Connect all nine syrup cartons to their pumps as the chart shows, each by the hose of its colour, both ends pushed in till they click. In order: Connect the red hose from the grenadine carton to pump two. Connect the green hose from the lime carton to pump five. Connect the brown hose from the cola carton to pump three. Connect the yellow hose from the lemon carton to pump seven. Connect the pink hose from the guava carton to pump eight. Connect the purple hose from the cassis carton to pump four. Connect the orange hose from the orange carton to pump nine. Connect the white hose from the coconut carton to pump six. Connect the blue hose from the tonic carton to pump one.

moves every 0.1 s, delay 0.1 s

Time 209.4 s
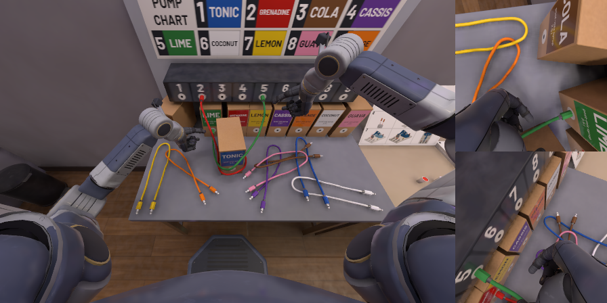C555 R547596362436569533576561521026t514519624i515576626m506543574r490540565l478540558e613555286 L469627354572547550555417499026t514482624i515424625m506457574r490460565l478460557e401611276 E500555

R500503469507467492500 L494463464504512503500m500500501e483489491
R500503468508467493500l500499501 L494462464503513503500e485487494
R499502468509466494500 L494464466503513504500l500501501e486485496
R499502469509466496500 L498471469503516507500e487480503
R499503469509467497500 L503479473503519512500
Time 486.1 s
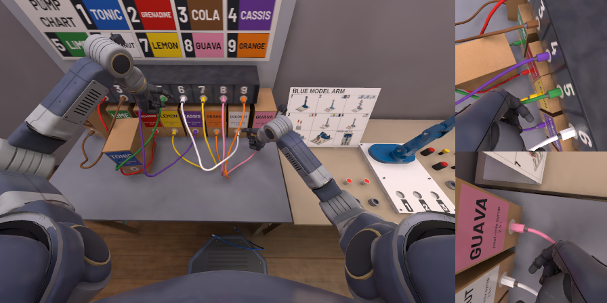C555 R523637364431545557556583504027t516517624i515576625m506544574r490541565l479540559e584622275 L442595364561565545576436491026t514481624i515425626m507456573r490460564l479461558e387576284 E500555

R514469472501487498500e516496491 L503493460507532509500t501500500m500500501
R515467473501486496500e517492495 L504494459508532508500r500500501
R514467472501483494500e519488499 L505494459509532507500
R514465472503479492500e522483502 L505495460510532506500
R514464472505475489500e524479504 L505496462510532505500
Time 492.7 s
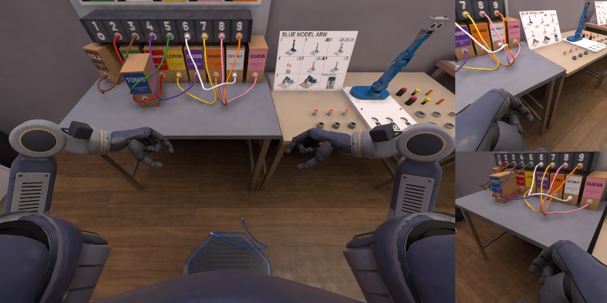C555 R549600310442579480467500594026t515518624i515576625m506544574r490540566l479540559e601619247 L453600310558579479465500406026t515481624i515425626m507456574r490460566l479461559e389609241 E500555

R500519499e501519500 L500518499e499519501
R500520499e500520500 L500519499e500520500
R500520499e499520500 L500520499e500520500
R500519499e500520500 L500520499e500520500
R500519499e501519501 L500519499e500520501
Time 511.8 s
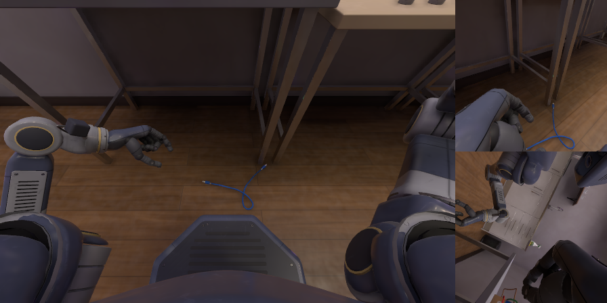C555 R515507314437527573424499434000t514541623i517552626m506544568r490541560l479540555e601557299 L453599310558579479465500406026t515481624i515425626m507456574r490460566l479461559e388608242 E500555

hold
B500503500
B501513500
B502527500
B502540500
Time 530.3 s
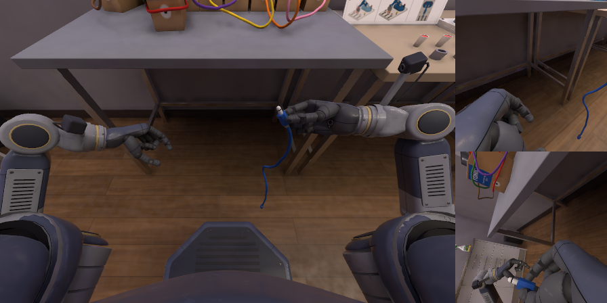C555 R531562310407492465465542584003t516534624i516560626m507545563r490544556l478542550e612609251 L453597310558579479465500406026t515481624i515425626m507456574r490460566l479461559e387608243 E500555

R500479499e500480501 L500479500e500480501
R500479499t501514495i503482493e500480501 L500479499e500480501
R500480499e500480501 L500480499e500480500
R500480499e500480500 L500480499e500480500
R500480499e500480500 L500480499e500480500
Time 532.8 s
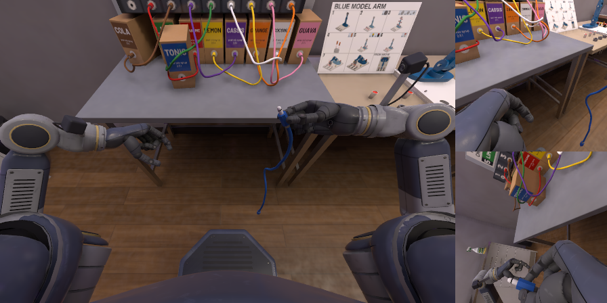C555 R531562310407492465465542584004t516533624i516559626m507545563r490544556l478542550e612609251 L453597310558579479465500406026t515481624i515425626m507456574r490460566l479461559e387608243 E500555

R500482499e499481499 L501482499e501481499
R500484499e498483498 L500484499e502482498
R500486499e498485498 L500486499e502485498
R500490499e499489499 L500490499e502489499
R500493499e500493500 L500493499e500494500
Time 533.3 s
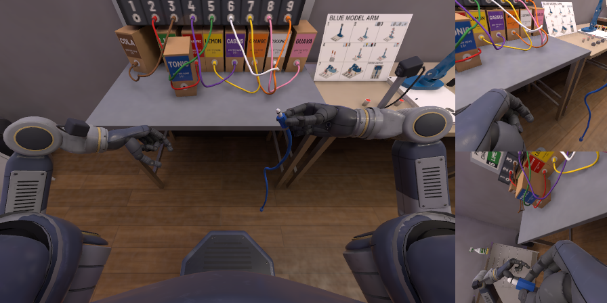C555 R531563310407492465465542584004t516533624i516559626m507545563r490544556l478542550e611610250 L453599310558579479465500406026t515481624i515425626m507456574r490460566l479461559e388609242 E500555

Le500497501
hold
hold
hold
hold
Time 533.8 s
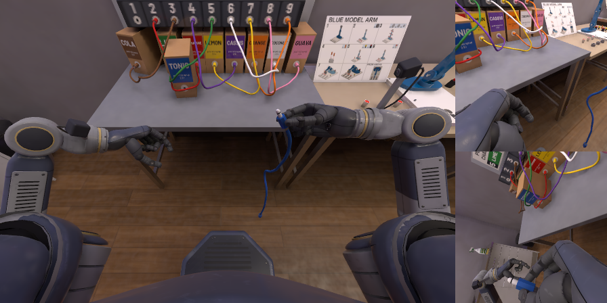C555 R531563310407492465465542584004t516533624i516559626m507545563r490544556l478542550e611609250 L453599310558579479465500406026t515481624i515425626m507456574r490460566l479461559e388608242 E500555

R501498499 L500498499
R501495499e500496501 L500495499e499496501
R500490499e500490501 L500490499e500490500
R499485499e500484500 L500485499e500484500
R500480499e500480501 L500480499e500480501
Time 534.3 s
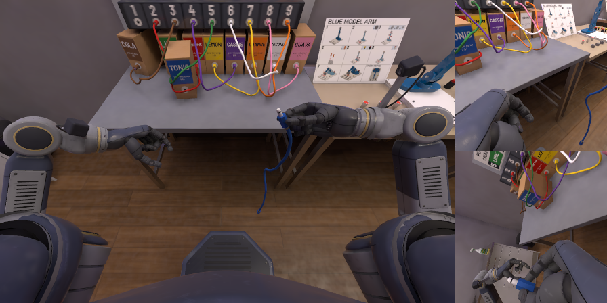C555 R531563310407492465465542584004t516533624i516559626m507545563r490544556l478542550e611609250 L453598310558579479465500406026t515481624i515425626m507456574r490460566l479461559e388608242 E500555

R500475499e502477503 L500475499e498477503
R500473499e503476504 L500474499e497476504
R500478499e501479501 L500478500e499479502
R500479499t502517494e500479500 L500479499e500479501
R500478499e500479501 L500478499e500479500
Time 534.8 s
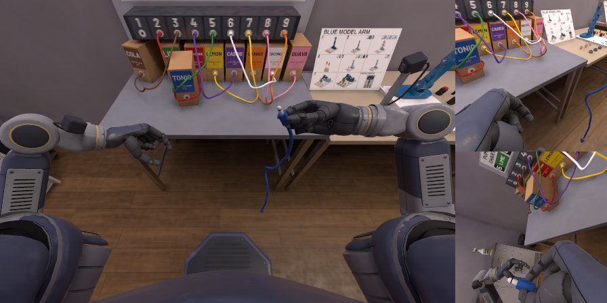C555 R531561310407492465465542584004t516533624i516559626m507545563r490544556l478542550e612608251 L453597310558579479465500406026t515481624i515425626m507456574r490460566l479461559e387607243 E500555

R500478498e500479501 L500478499e500479500
R500480499e499480500 L500480499e501480500
R500480499e499480500 L500481499e501480499
R500478499e501478501 L500478499e500479500
R500478499e501478500 L500478499e499479501
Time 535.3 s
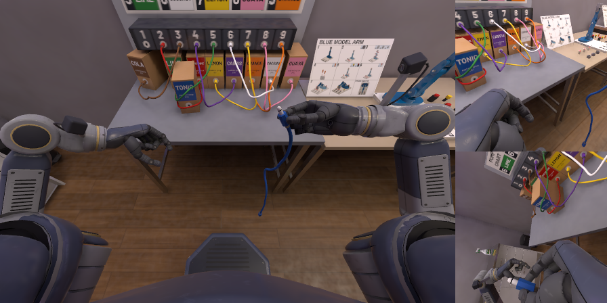C555 R531562310407492465465542584004t516533624i516559626m507545563r490544556l478542550e611609251 L453597310558579479465500406026t515481624i515425626m507456574r490460566l479461559e387608243 E500555

R500480499e500480500 L500480499e500480500
R500480499e499481500 L500480499e500480500
R500479498e500480500 L500479499e500480501
R500480498e500480500 L500480499e500480500
R500481499e500481500 L500481499e501481500
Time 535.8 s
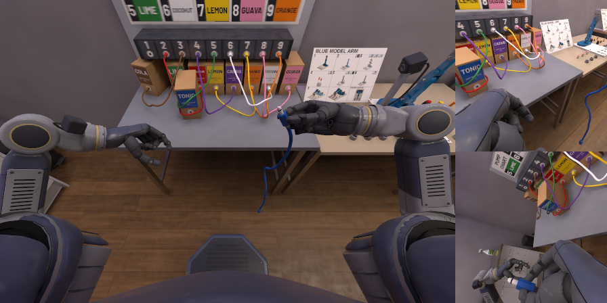C555 R531561310407492465465542584004t516533624i516559626m507545563r490544556l478542550e611609251 L453597310558579479465500406026t515481624i515425626m507456574r490460566l479461559e387608243 E500555

R500484499e498483498 L500484499e502483498
R500489499e497488498 L500489499e503488497
Re499494499
hold
hold
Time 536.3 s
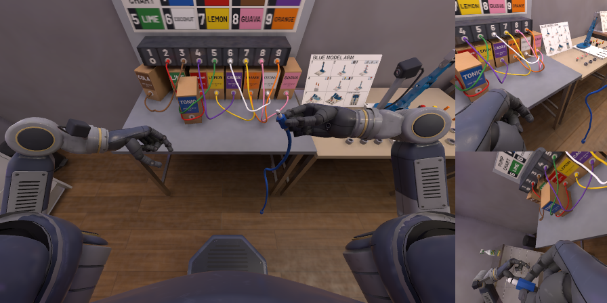C555 R531563310407492465465542584004t516533624i516559626m507545563r490544556l478542550e611609250 L453599310558579479465500406026t515481624i515425626m507456574r490460566l479461559e388608242 E500555

hold
hold
hold
hold
hold
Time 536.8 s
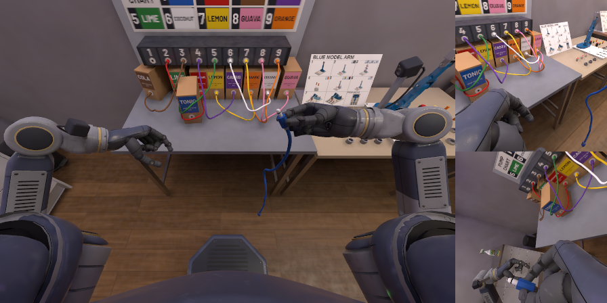C555 R531563310407492465465542584004t516533624i516559626m507545563r490544556l478542550e611609250 L453599310558579479465500406026t515481624i515425626m507456574r490460566l479461559e388608242 E500555

hold
hold
hold
hold
hold
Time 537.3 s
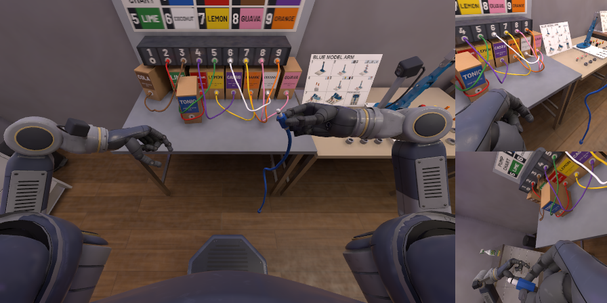C555 R531563310407492465465542584004t516533624i516559626m507545563r490544556l478542550e611609250 L453599310558579479465500406026t515481624i515425626m507456574r490460566l479461559e388608242 E500555

hold
hold
hold
hold
hold
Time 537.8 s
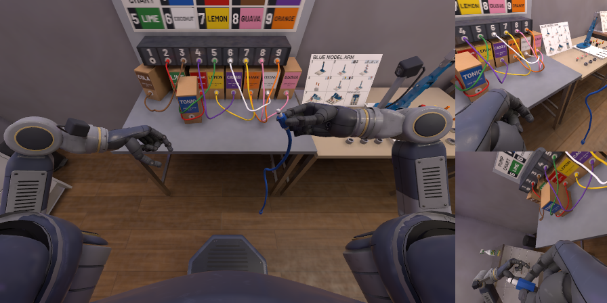C555 R531563310407492465465542584004t516533624i516559626m507545563r490544556l478542550e611609250 L453599310558579479465500406026t515481624i515425626m507456574r490460566l479461559e388608242 E500555

hold
hold
hold
hold
hold
R497493500 L501501499501504503500
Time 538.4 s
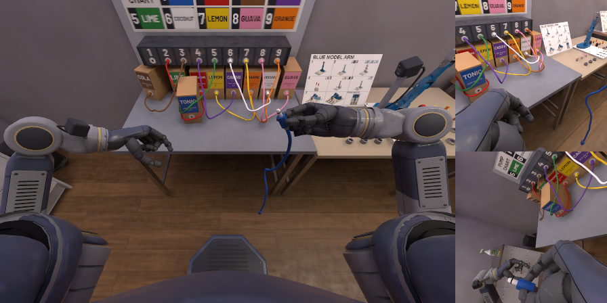C555 R531563310407492465465542584004t516533624i516559626m507545563r490544556l478542550e611609250 L453599310558579479465500406026t515481624i515425626m507456574r490460566l479461559e388608242 E500555

R493486501500499501500 L501503499503509506500
R487476503 L502505499506516510500
R483467504500499501500 L502508498509523514500
R480462505500499501500e512467532 L502509497512526515500
R479460505499499502500t502520493i503481493e509464532 L503510497513527514500
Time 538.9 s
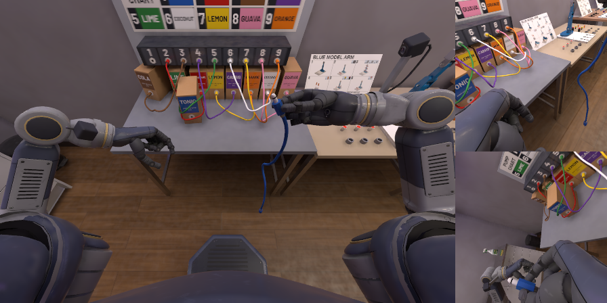C555 R526553311407491464463541583004t516533624i516559626m507545563r490544556l478542550e614601259 L453601310540588474444501417026t515481624i515425626m507456574r490460566l479461559e385604249 E500555

R479459505499499502500t502524491i504478491e505463533 L503510496515528514500
R479458505500499502500t503527489i505475489e502463532 L502510495516528512500
R479458505500499502500t504529487i506472487 L502511495518528510500
R479459505499499502500t504532485i506469484 L501511495519527508500e502502500
R478459505499499502500t505533484i507467483 L501511494519527506500e503506495
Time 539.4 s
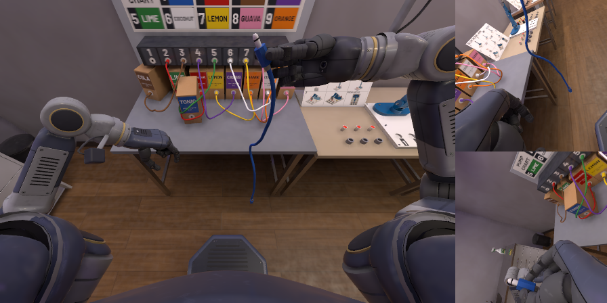C555 R514531315408488461460541582003t515534624i516559626m507545563r490544556l478542550e617580277 L453608309506599490410501457026t515481624i515425626m507456574r490460566l479461559e384601256 E500555

R478459505500500502500t505532485 L500511494520528504500e505511490
R479459505500500502500 L499512494520528502500
R479459505499499502500 L499512495520528500500
R479459505499499502500e483466519 L498512495520528498500
R479460505499499502500t504529487i506470486e481467517 L498512495520528496500
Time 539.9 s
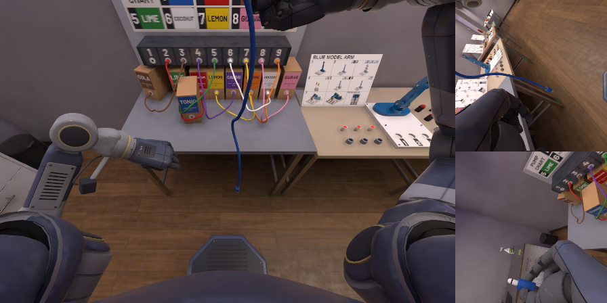C555 R502508318410485460457541581003t515534624i516559626m507545563r490544556l478542550e610560291 L453614308503596526400501509026t515481624i515425626m507456574r490460566l479461559e388608250 E500555

R480461505500499502500t503522492i504478491m500500499e476475520 L497512496519527494500
R482464504t503515495i503484494e473479520 L497512497517525493500
R486473503499500501500t503518493i503480492e477486516 L498509497512519494500
R491482502499500501500t503522492i504477491e482495513 L499505498508512496500
R497491501t503520493i504479492 L500502499504506498500
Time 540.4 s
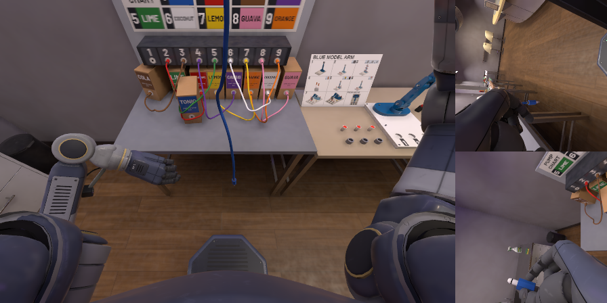C555 R492489321411483458455541580003t516534624i515560626m507545562r490544556l478542550e598546300 L452620307531582548415501553026t515481624i515425626m507456574r490460566l479461559e397617239 E500555

R500497499t502515495i503484494
hold
Ri502483494
Rm500500501
hold
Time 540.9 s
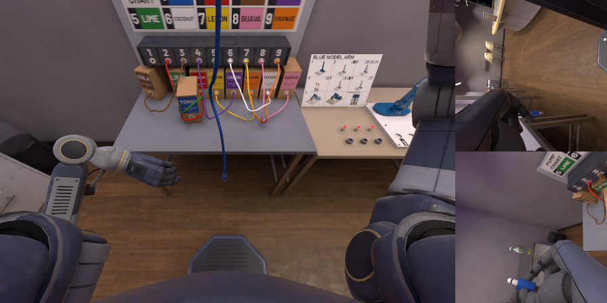C555 R491487322411482458455540579003t516534624i516560626m507545562r490544556l478542550e595546302 L452621307535580549418501557026t515481624i515425626m507456574r490460566l479461559e397618238 E500555

hold
hold
Re494507506
Re487514512
Re483515514
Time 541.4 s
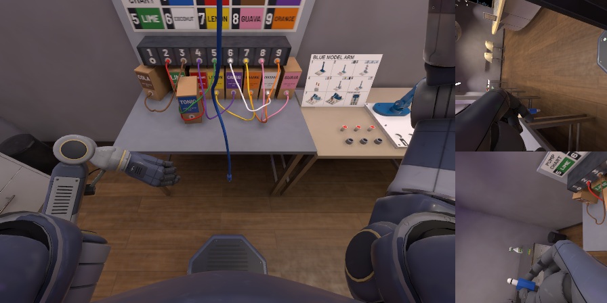C555 R491487322411482459455541579003t516534624i516560626m507545563r490544556l478542550e592548305 L452621307535580549418500557026t515481624i515425626m507456574r490460566l479461559e397618239 E500555

Re486512511
hold
hold
hold
Rt503515495
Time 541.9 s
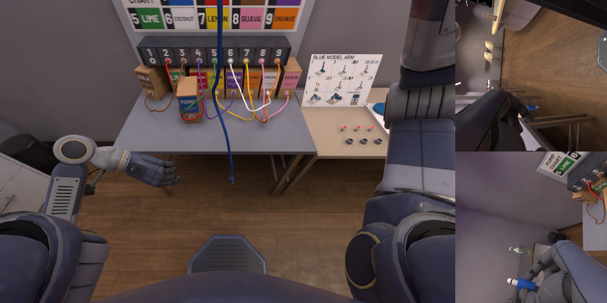C555 R491487322411482459455541579003t516534624i516560626m507545563r490544556l478542550e589551307 L452621307535580549418501557026t515481624i515425626m507456574r490460566l479461559e397618238 E500555

hold
B501501500
B506506500
B514513500
B523520499
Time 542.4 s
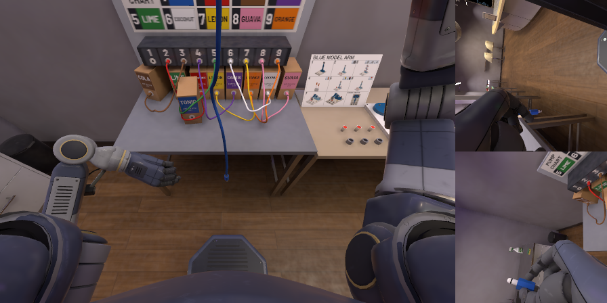C555 R491487322411482459455540580003t516534624i516560626m507545563r490544556l478542550e588551308 L452621307534580549418500557026t515481624i515425626m507456574r490460566l479461559e396618239 E500555

L497502502500500500500 B530526499
B536532500
B540537500
B544540499
L499499498 B547543499
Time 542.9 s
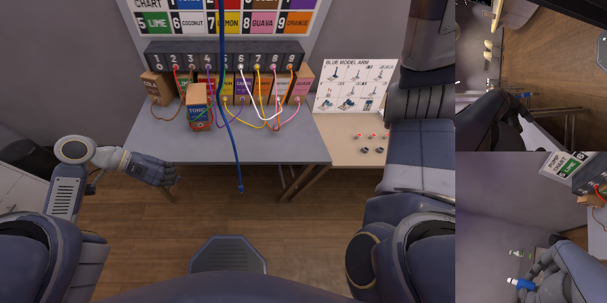C555 R491487322411482459455541579003t516534624i516560626m507545563r490544556l478542550e588551307 L452621307534580550418500557026t515481624i515425626m507456574r490460566l479461559e397618238 E500555

B549545499
B550545499
B549543499
B546541499
B542538499
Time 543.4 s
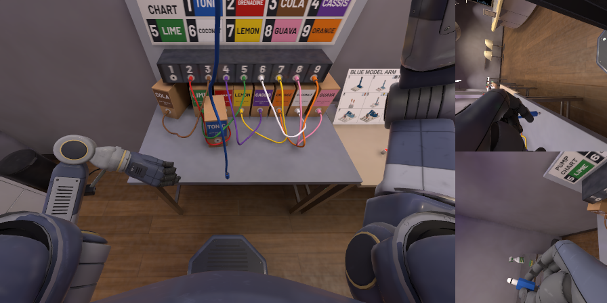C555 R491487322411482459455541579003t516534624i516560626m507545563r490544556l478542550e587551309 L453621307534580549418500557026t515481624i515425626m507456574r490460566l479461559e396618240 E500555

B538534500
B532529500
B525523499
B518517499
B511510500
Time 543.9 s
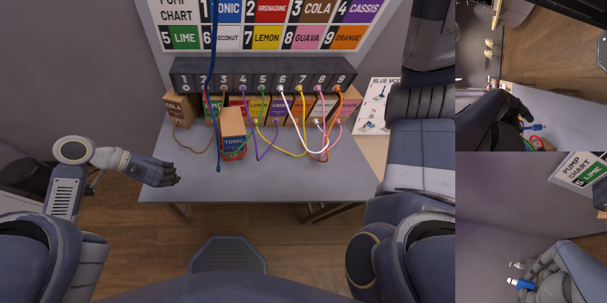C555 R491487321411482459455541579003t516534624i516560626m507545563r490544556l478542550e590551306 L453621306535580549418500557026t515481624i515425626m507456574r490460566l479461559e398618237 E500555

hold
hold
hold
hold
hold
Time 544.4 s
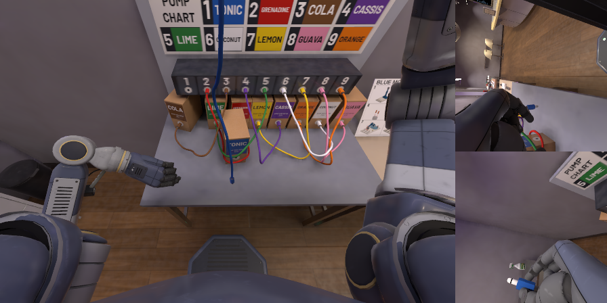C555 R491487321411482458455540580003t516534624i516560626m507545563r490544556l478542550e589551307 L452621307534580550418500557026t515481624i515425626m507456574r490460566l479461559e397618238 E500555

Rt504515495
hold
hold
hold
hold
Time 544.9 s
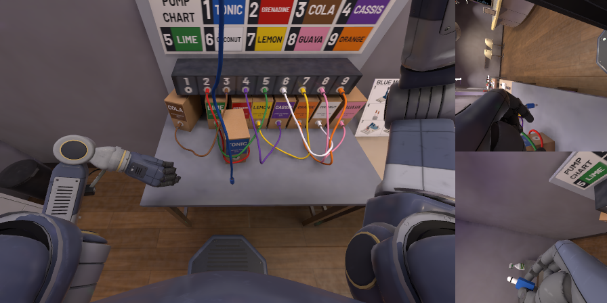C555 R491487322411482459455541579003t518534624i516560626m507545563r490544556l478542550e589551307 L452621307534580550418500557026t515481624i515425626m507456574r490460566l479461559e397618238 E500555

hold
Rt501515495
hold
hold
hold
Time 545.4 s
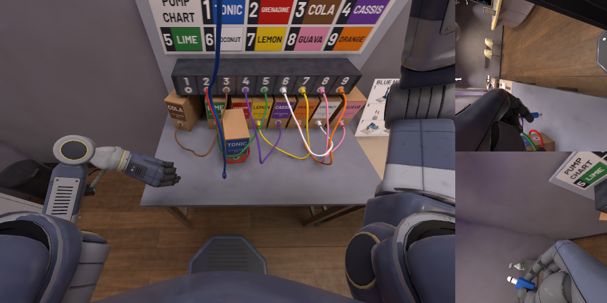C555 R491487322411482459455541579003t518534624i516560626m507545563r490544556l478542550e589551307 L452621307534580550418500557026t515481624i515425626m507456574r490460566l479461559e397618238 E500555

hold
hold
hold
hold
hold
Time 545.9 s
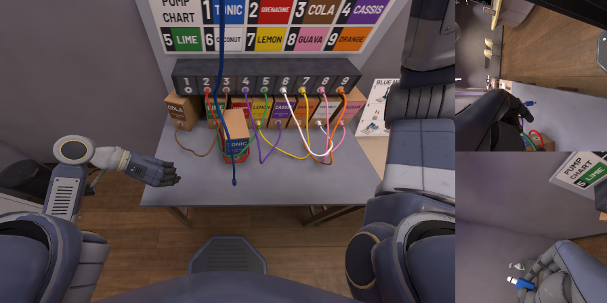C555 R491487322411482459455541579003t518534624i516560626m507545563r490544556l478542550e589551307 L452621307534580550418500557026t515481624i515425626m507456574r490460566l479461559e397618238 E500555

hold
hold
Rt500514495
hold
hold
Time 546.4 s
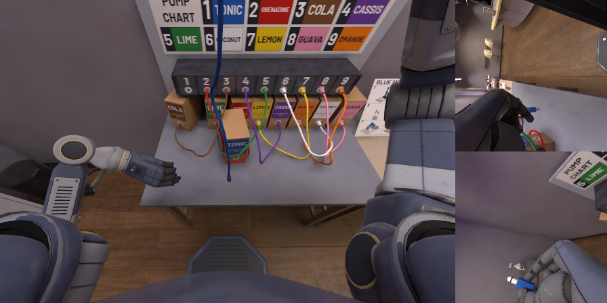C555 R491487322411482459455541579003t517534624i516560626m507545563r490544556l478542550e589551307 L452621307534580550418500557026t515481624i515425626m507456574r490460566l479461559e397618238 E500555

hold
hold
hold
hold
hold
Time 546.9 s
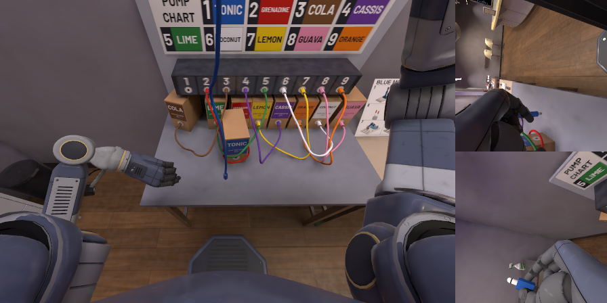C555 R491487322411482459455541579004t517534624i516560626m507545563r490544556l478542550e589551307 L452621307534580550418500557026t515481624i515425626m507456574r490460566l479461559e397618238 E500555

hold
hold
hold
hold
hold
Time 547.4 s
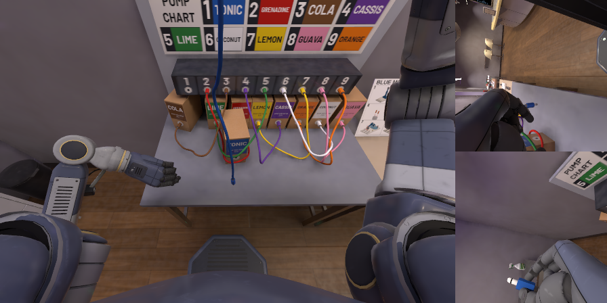C555 R491487322411482459455541579004t517534624i516560626m507545563r490544556l478542550e589551307 L452621307534580550418500557026t515481624i515425626m507456574r490460566l479461559e397618238 E500555

hold
hold
hold
hold
hold
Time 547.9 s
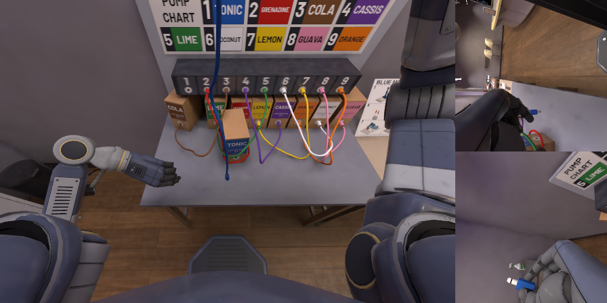C555 R491487322411482459455541579004t516534624i516560626m507545563r490544556l478542550e589551307 L452621307534580550418500557026t515481624i515425626m507456574r490460566l479461559e397618238 E500555

hold
hold
hold
hold
hold
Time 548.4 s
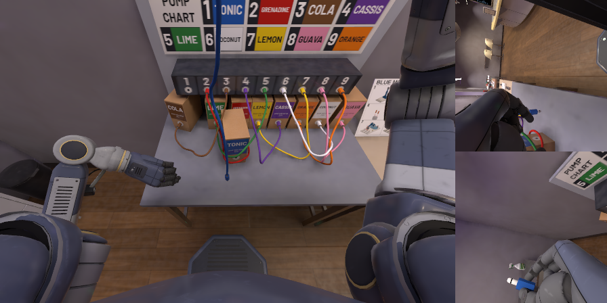C555 R491487322411482459455541579004t516534624i516560626m507545563r490544556l478542550e589551307 L452621307534580550418500557026t515481624i515425626m507456574r490460566l479461559e397618238 E500555

hold
hold
hold
hold
Rt503514495i502482493
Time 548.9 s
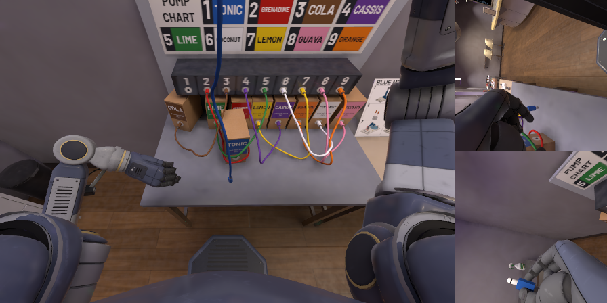C555 R491487322411482459455541579004t516534624i516560626m507545563r490544556l478542550e589551307 L452621307534580550418500557026t515481624i515425626m507456574r490460566l479461559e397618238 E500555

hold
hold
hold
hold
R500505499
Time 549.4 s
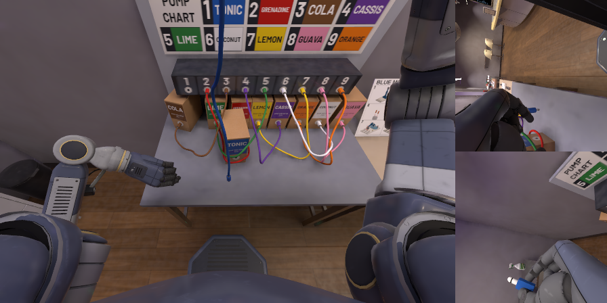C555 R491487322411482459455541579004t518533624i516559626m507545563r490544556l478542550e589551307 L452621307534580550418500557026t515481624i515425626m507456574r490460566l479461559e397618238 E500555

R500511498
R501519498t501515495i503484494
R501526499
R501526499
R501523499t501517495i503482493
